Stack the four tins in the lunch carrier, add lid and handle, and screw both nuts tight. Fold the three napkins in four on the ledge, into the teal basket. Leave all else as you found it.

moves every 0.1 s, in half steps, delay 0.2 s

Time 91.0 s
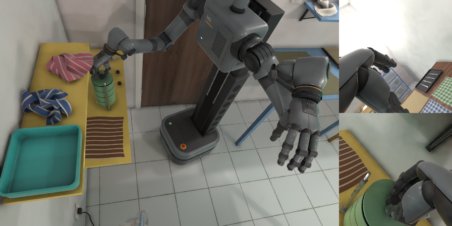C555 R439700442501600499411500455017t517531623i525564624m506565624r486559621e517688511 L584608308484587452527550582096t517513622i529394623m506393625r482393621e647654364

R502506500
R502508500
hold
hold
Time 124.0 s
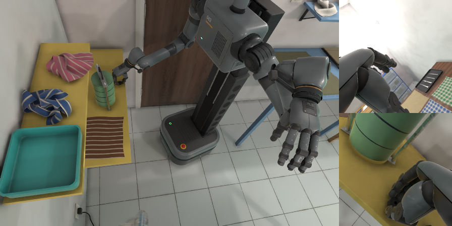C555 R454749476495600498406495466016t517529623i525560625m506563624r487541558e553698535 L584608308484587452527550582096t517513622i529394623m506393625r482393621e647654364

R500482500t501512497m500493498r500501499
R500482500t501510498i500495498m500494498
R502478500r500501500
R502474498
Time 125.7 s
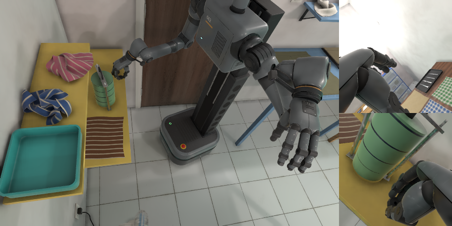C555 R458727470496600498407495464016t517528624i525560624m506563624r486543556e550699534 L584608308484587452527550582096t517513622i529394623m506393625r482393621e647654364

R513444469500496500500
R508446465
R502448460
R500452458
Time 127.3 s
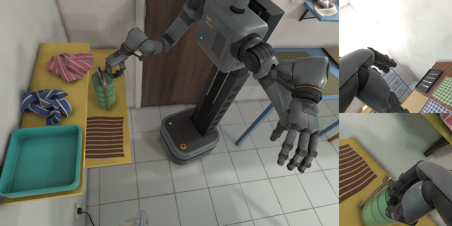C555 R456691435496600498408496461016t517529624i525560624m506563624r486543556e519689510 L584608308484587452527550582096t517513622i529394623m506393625r482393621e647654364

R476500482e476482496
R475504487e482486498
R477504488
R479502488
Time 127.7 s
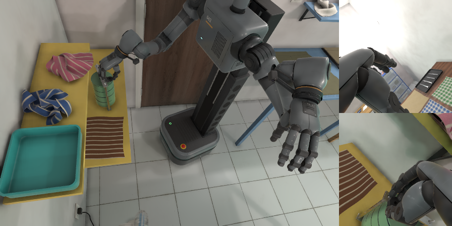C555 R450690428496600498408496461016t517529624i525560624m506563624r486543556e514685506 L584608308484587452527550582096t517513622i529394623m506393625r482393621e647654364

R481502488
R489502491
R496502498
hold
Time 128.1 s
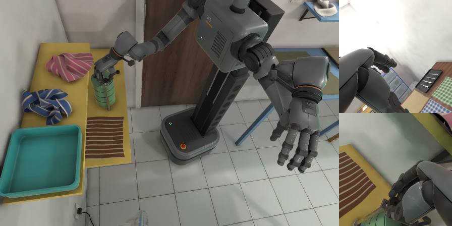C555 R446690425496600498408496461016t517529624i525560624m506563624r486543556e512683504 L584608308484587452527550582096t517513622i529394623m506393625r482393621e647654364

hold
hold
hold
R498502500
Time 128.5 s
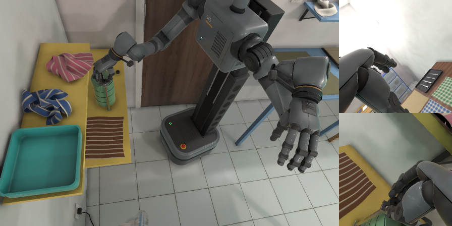C555 R446691425496600498408495461016t517529624i525560624m506563624r486543556e512684505 L584608308484587452527550582096t517513622i529394623m506393625r482393621e647654364

R498504502
R498504502
R500504502
R500504500
R500504500
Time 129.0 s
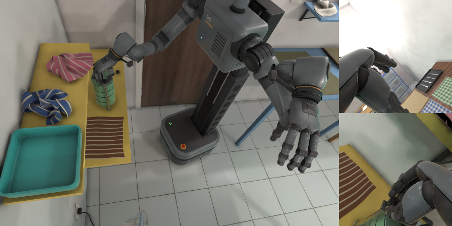C555 R446691425496600498408495461016t517529624i525560624m506563624r486543556e512684505 L584608308484587452527550582096t517513622i529394623m506393625r482393621e647654364

R500504500
hold
hold
hold
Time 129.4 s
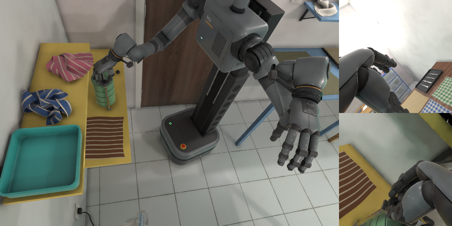C555 R445692425496600498408495461016t517529624i525560624m506563624r486543556e512684505 L584608308484587452527550582096t517513622i529394623m506393625r482393621e647654364

hold
R500502500
hold
R502504500
hold
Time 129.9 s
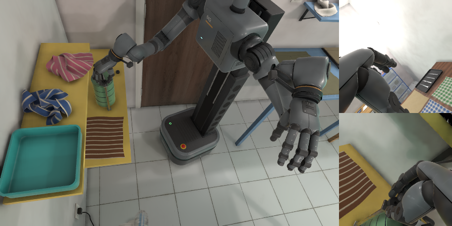C555 R446693425496600498408495461016t517529624i525560624m506563624r486543556e512684505 L584608308484587452527550582096t517513622i529394623m506393625r482393621e647654364

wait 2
R500500500
R500502500
R500504500
hold
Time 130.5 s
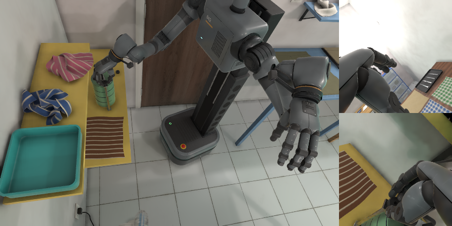C555 R446693425496600498408495461016t517529624i525560624m506563624r486543556e513684505 L584608308484587452527550582096t517513622i529394623m506393625r482393621e647654364

hold
hold
R500502500
hold
R500502502
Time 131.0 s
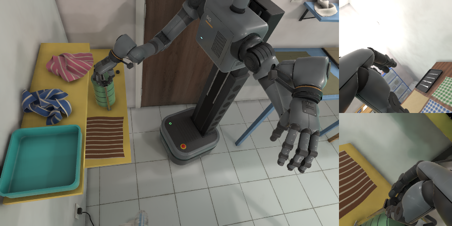C555 R446694425496600498408495461016t517529624i525560624m506563624r486543556e513684505 L584608308484587452527550582096t517513622i529394623m506393625r482393621e647654364

R500502502
hold
hold
R500502500
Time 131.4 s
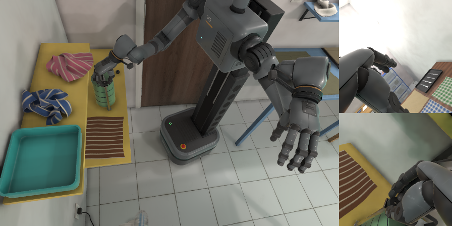C555 R446694425496600498408495461016t517529624i525560624m506563624r486543556e513685505 L584608308484587452527550582096t517513622i529394623m506393625r482393621e647654364

Rt502510497
hold
R500504500
hold
Rt501511497
Rt501513497i500494498m500493497
Rt501514497i500493498m500492497
R500504502500502500500t502515496
R500504502500516500500
R500504500500530498500e493494489
R498504500500536498500e485488490
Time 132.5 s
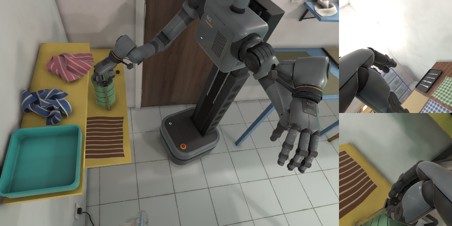C555 R446694425495600498408495461016t517529624i525560624m506563624r486543556e513685505 L584608308484587452527550582096t517513622i529394623m506393625r482393621e647654364

R498504502500536500500
R500504502502538500500e489488485
R500504502502538500500e481482486
R498504502500538500500e479480488
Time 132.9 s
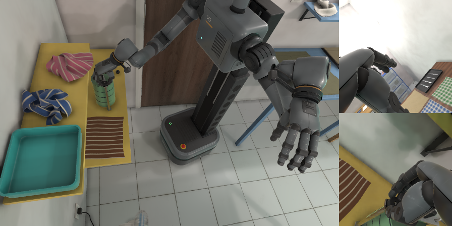C555 R446694425495600499401495487016t517529623i525560625m506563624r486543556e511682502 L584608308484587452527550582096t517513622i529394623m506393625r482393621e647654364

R498504504500538498500e483480484
R500504504500538498500
R500504502500538500500
R498504504500538500500
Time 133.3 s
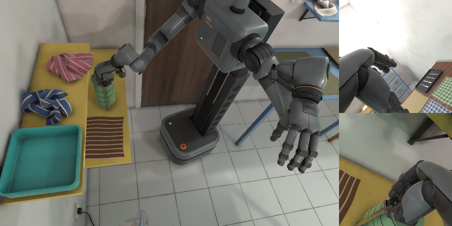C555 R445694425496600500401496514016t517529623i525560625m506563624r486543556e508678498 L584608308484587452527550582096t517513622i529394623m506393625r482393621e647654364

R500504504500534500500
R500504504500522500500
hold
hold
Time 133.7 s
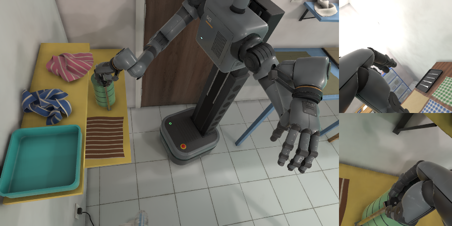C555 R445694425495600501408495539016t517529623i525560625m506563624r486543556e509676491 L584608308484587452527550582096t517513622i529394623m506393625r482393621e647654364

Rt501511497i500494498m500494497
Rt500504499i500498499m500498499
Rt500499500i500501500m500501500
Rt500499500m500501500
Rt500499500i500502500m500502500
R500502502t500498500i500502500m500503500
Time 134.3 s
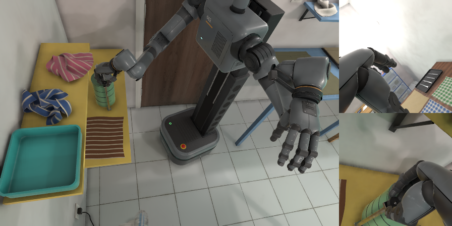C555 R445694425495600501409495540018t517527624i525561624m506564624r486543556e509676491 L584608308484587452527550582096t517513622i529394623m506393625r482393621e647654364

Rt500495500i501508500m500506500r500499502
Rt500493500i501509500m500506500r500499505
Rt500496500r500499505
Rt500499500r500499505
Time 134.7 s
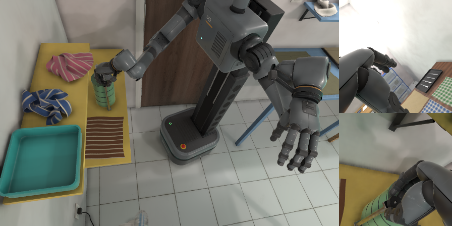C555 R445695426496600501409495540030t517523624i525568625m506569624r487542559e509676491 L584608308484587452527550582096t517513622i529394623m506393625r482393621e647654364

Rt500501500r500499505
Rr500499504
R500500500500498500500r500499503
R502500498500486500500
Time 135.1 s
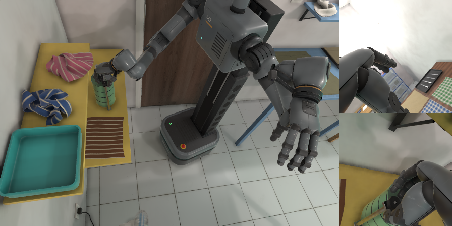C555 R445695426496600501409495540033t517522624i526571625m506571624r487541565e509676491 L584608308484587452527550582096t517513622i529394623m506393625r482393621e647654364

R504500498502472500500e493506531
R504500500502464500500e485504545
R502500502500462500500
R502502502498462498500
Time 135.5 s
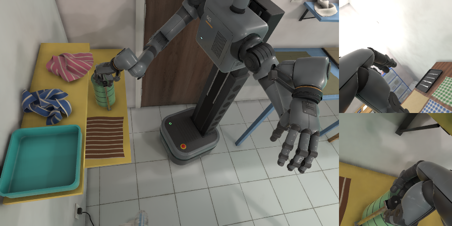C555 R446695425495600502403495524033t517522624i526571625m506571624r487540566e507677497 L584608308484587453527550582096t517513622i529394623m506393625r482393621e647654364

R502500500500462498500
R500500500500462500500
R500500500500464500500
R502500500500464500500e492500537
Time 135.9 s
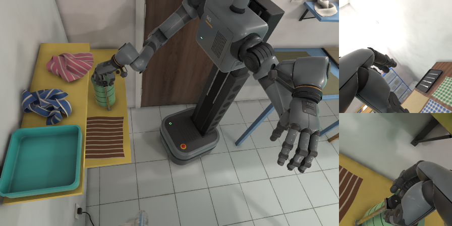C555 R446695425495600500400495495033t517522624i526571625m506571624r487540566e506679505 L584608308484587453527550582096t517513622i529394623m506393625r482393621e647654364

R500500502498464500500
R500500502498462500500
R500500500500464500500
R500500500500464500500
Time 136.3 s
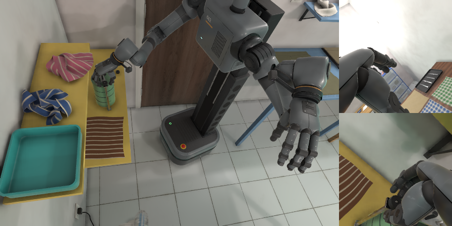C555 R446695425495600499404495472033t517522624i526571625m506571624r487540566e505679511 L584608308484587452527550582096t517513622i529394623m506393625r482393621e647654364

R500500500500464500500
R502500502500462500500
R502500502500462498500
R500500502500464498500
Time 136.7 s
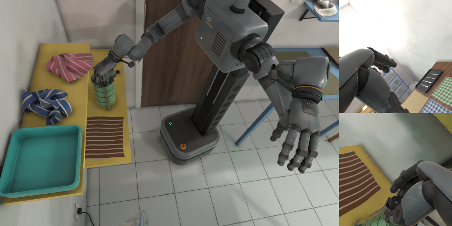C555 R446695425496600498418495443033t517522624i526571625m506571624r487540566e504678518 L584608308484587452527550582096t517513622i529394623m506393625r482393621e647654364

R500500502498464500500
R500500502498462500500
R500500502500462500500
R500498502500464500500
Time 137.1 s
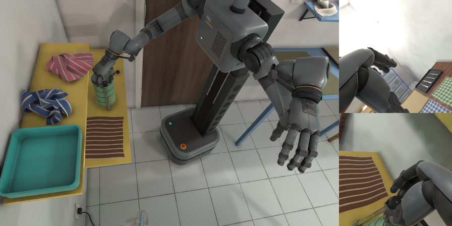C555 R446695426497600496437495423033t517522624i526571625m506571624r487540566e502676522 L584608308484587452527550582096t517513622i529394623m506393625r482393621e647654364

R500500500500464500500
R500500500500464500500
R500498500500462498500
R500500502500462498500
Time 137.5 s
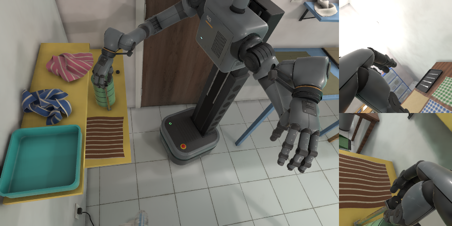C555 R446695425497600496460495408033t517522624i526571625m506571624r487540566e499672524 L584608308484587452527550582096t517513622i529394623m506393625r482393621e647654364

R500500502500466500500
R500500502500480500500
hold
R500498500500498500500
